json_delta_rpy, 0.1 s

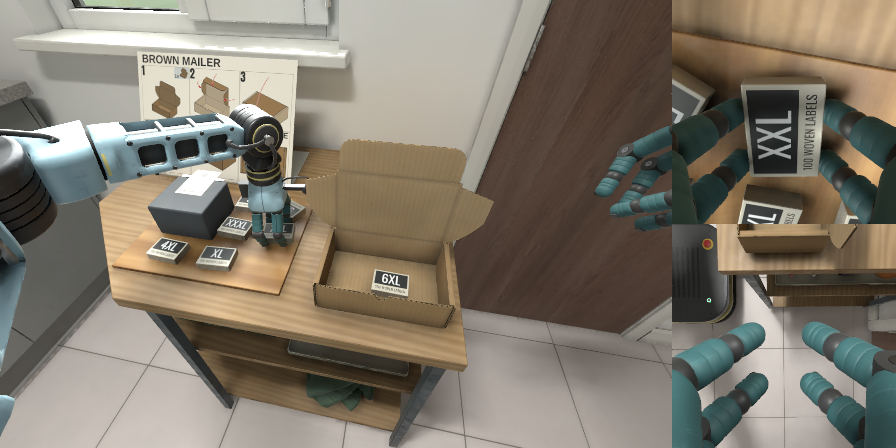R 470 -267 237, 0 39 -92, 100 0 0, 21, tips 19 -19 131, 19 19 131, -19 19 131, -19 -19 131. L 543 227 26, 0 0 -100, -99 -17 0, 40, tips 19 28 130, 19 -28 131, -19 -28 131, -19 29 131. Base. Head 11 43. Camera 135 16 459, 72 15 -68, 20 -98 0

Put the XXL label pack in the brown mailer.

{"left": {"position": {"x": -0.1, "y": -0.2, "z": 19.4}, "grip": 0.23}}
